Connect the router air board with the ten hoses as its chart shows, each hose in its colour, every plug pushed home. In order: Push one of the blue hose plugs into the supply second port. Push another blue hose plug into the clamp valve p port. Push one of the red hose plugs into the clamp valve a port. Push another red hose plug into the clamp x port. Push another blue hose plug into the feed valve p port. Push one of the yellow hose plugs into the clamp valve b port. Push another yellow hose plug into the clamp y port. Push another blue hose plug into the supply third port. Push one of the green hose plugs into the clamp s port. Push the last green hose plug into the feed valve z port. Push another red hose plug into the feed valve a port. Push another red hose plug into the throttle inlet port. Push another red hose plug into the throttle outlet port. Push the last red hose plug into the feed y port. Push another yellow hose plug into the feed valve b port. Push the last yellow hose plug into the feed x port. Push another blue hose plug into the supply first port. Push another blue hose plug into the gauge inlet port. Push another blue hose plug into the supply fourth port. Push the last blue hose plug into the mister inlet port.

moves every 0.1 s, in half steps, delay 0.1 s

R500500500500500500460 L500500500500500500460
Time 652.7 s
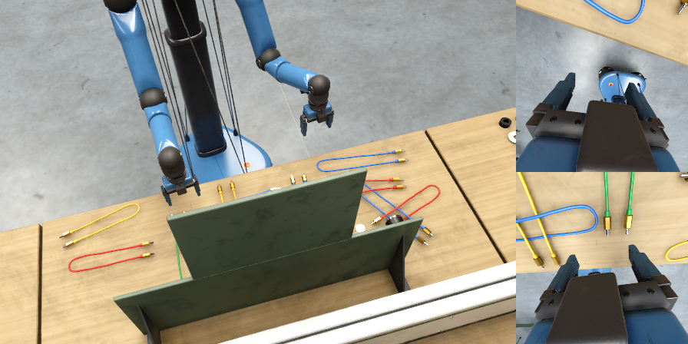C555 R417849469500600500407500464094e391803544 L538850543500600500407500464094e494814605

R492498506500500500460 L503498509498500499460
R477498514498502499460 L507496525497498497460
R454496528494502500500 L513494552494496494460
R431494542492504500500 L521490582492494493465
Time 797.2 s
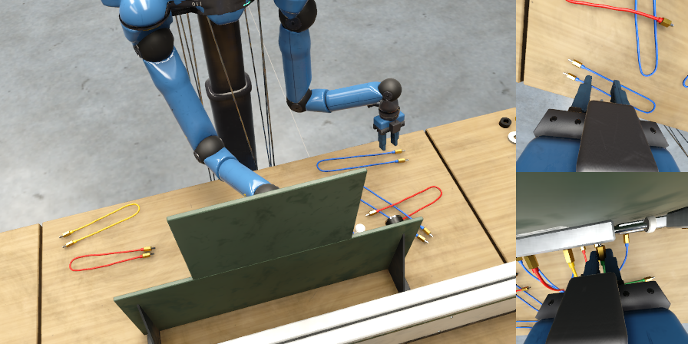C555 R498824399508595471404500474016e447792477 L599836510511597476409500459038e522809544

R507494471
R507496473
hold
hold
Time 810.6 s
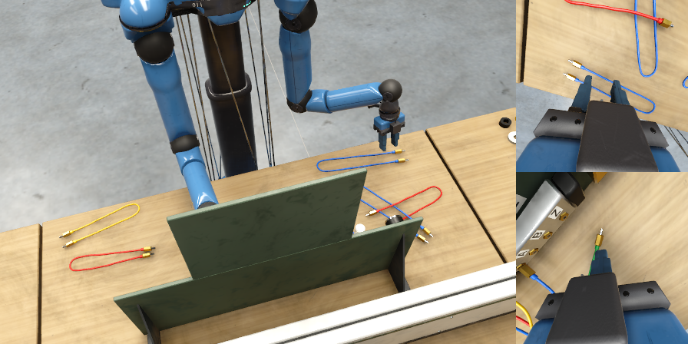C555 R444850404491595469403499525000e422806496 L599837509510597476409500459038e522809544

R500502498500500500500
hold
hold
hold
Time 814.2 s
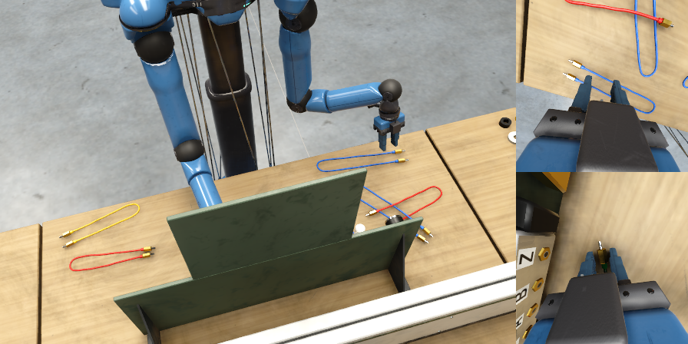C555 R444866396474593474429500570029e428801485 L599837509510597476409500459038e522809544

hold
hold
hold
R498504501
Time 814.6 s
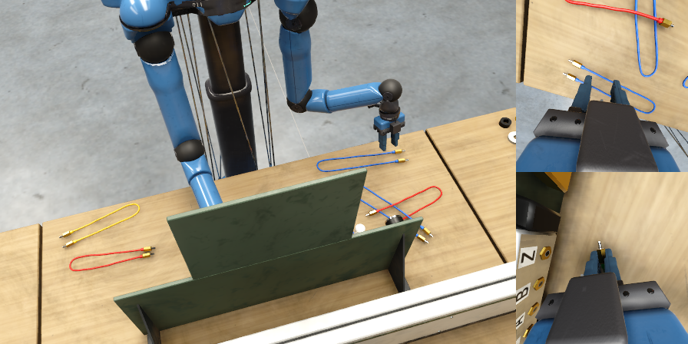C555 R444865396474593474429500570014e429801485 L600837509510597476409500459038e522809544

hold
hold
R500492502
R500476502500498500500
R501456504502486500500
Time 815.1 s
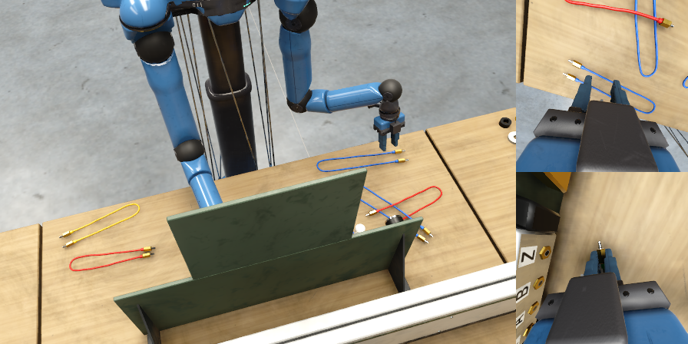C555 R444864396474593474429500570014e428801485 L599837509510597477409500459038e522809544

R501446513504470499500
R502448523505448497500
R502456533505430497500
R501460537502420499500
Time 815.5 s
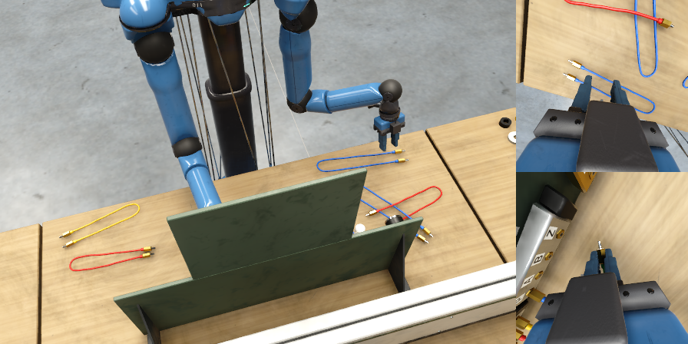C555 R444853400484594470411500546014e426804490 L600837509510597477409500459038e522809544

R503462536500418498500
R506470524498424500500
R506484508494436500500
R512506478494460500500
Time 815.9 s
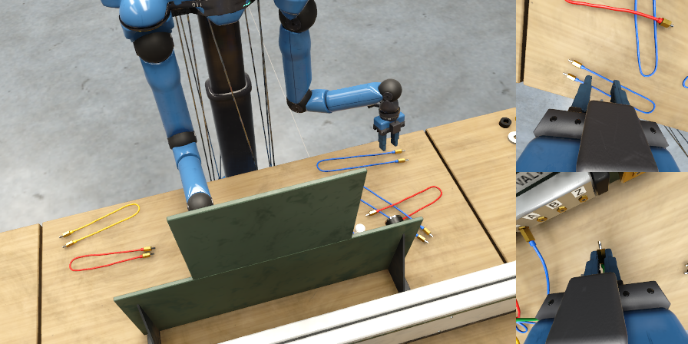C555 R445846406504594466401500489014e420807501 L599837509510597476409500459038e522809544

R516526453498480500500
R517532442500492500500
R514528446
R509516465
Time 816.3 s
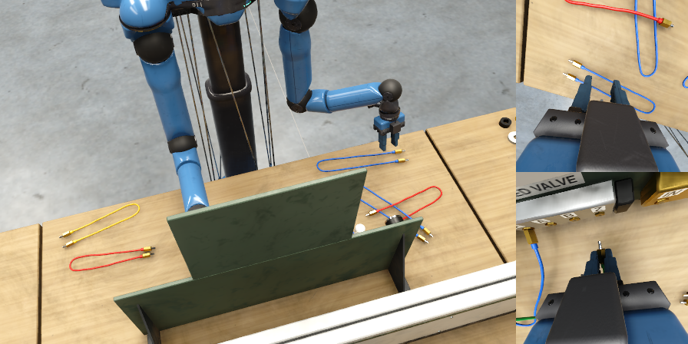C555 R448851397509593465403500474014e421805495 L599837509510597477409500459038e522809544

R504504485
R501500494
hold
hold
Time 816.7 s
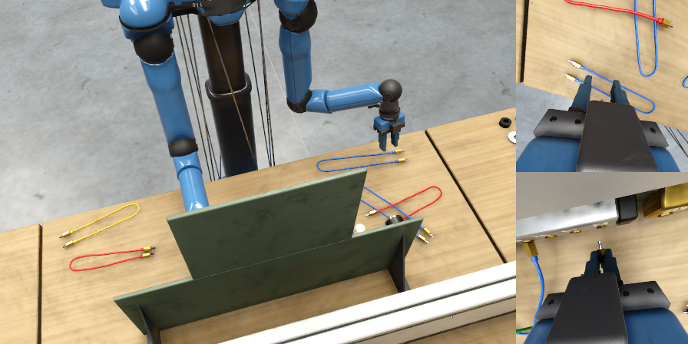C555 R449853393509593465403500475014e422804490 L599837509510597477409500459038e522809544

R500500498
hold
hold
R496498493
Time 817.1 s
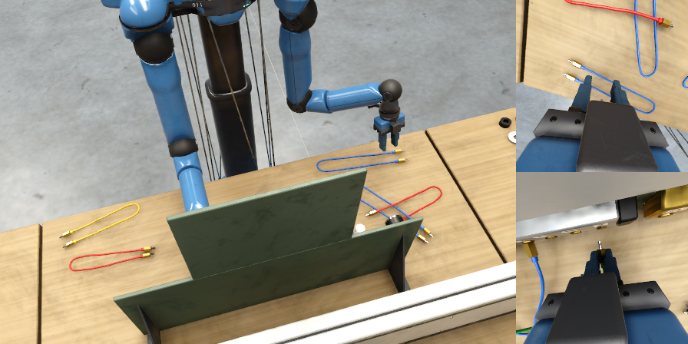C555 R449853392509593465403500475014e423804490 L599837509510597477409500459038e522809544

R494498484
R495498480
R497498481
R500498484
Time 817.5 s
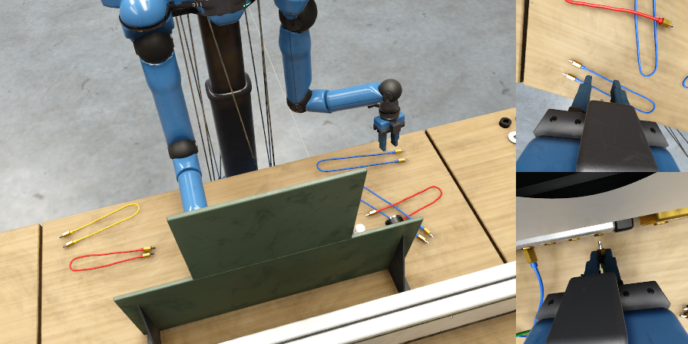C555 R448853389509593465403500475014e423803487 L599837509510597477409500459038e522809544

R504498485
R504500485
R505498479498500500500
R505498479496500499500
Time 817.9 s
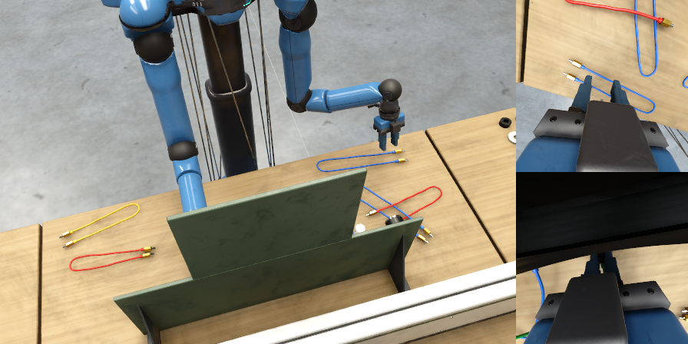C555 R449852387509593466403500475014e423802484 L599836510510597476409500459038e522809544

hold
hold
hold
R503498486496500499500
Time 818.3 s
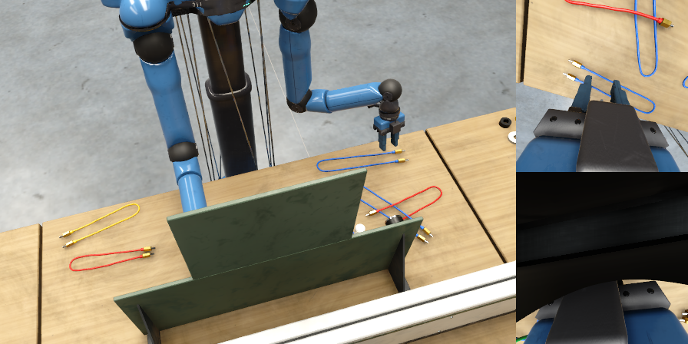C555 R449852385509593465403500475014e424801483 L599837509510597476409500459038e522809544

R505496479
R506494475494500499500
R507494471492500498500
R508494469
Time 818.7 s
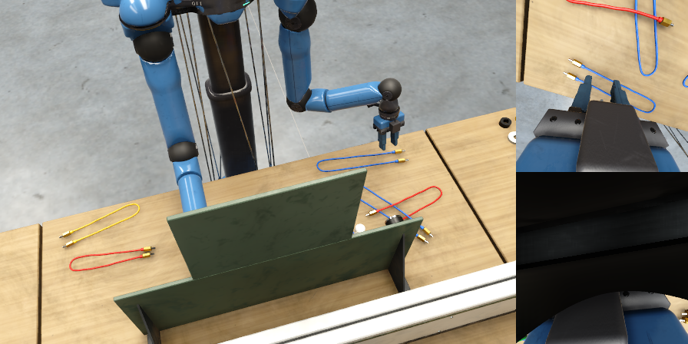C555 R449852385509593465403500475014e424800482 L599836510511597476409500459038e522809544

R507494473
hold
R505494474
R503496482494500499500
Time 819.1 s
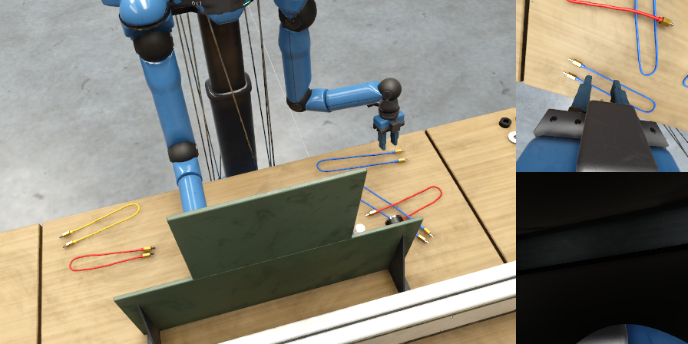C555 R450852384509593465403500475014e424800481 L599836510511597476409500459038e522809544

R502498490496500499500
R502498492
R502498492498500500500
hold
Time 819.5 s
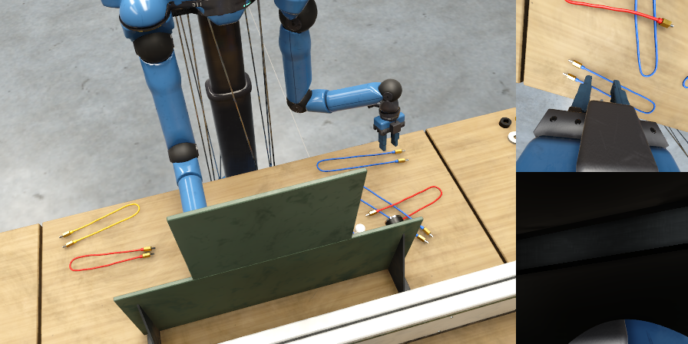C555 R450852384509593465403500475014e424800482 L599837509510597476409500459038e522809544

hold
R500498498
R499498504500500500500
R499498506
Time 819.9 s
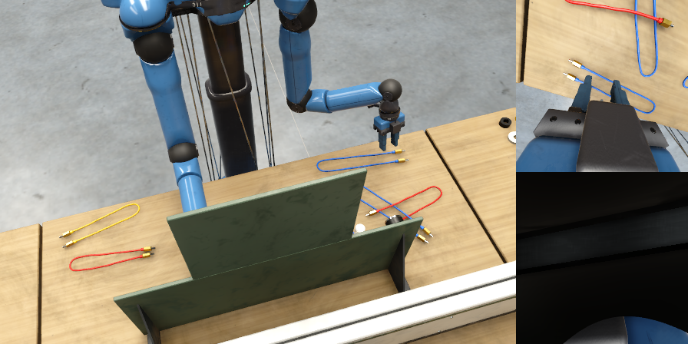C555 R450852384509593465403500475014e424801482 L599837509510597477409500459038e522809544

hold
hold
R500498500
R501498496500500500513
